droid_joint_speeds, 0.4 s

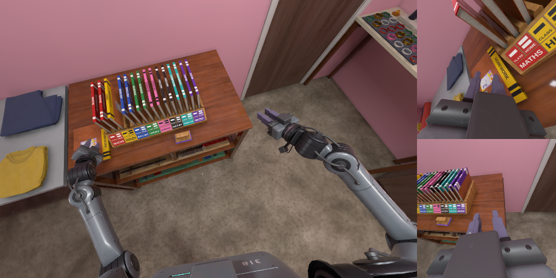R joints -16 55 3 131 -25 -28 61, 496 -274 256, 84 33 -43, 37 -93 0, 28. L joints -6 7 28 102 -14 -39 -56, 528 507 109, 80 30 -52, -32 -51 -80, 28. Torso joints 462. Base. Camera 215 -8 789, 36 -5 -93, -14 -99 0

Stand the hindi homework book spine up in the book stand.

[-0.01, 0.00, 0.00, 0.00, 0.00, 0.00, 0.00, 0.71, -0.08, 0.33, 0.07, -0.65, -0.12, 0.98, -0.44, 0.71, 0.002, 0.000, 0.000, 0.000]
